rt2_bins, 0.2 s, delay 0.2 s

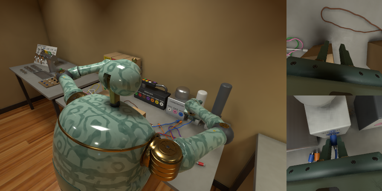R 700 -174 61, 52 -2 -86, 0 -100 2, 17. L 486 391 199, 24 -9 -97, -34 -94 0, 30. Base. Camera -185 -346 732, 70 50 -51, 60 -80 4

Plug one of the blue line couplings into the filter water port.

0 128 128 128 128 128 128 255 128 128 128 128 128 128 187 128 128 128
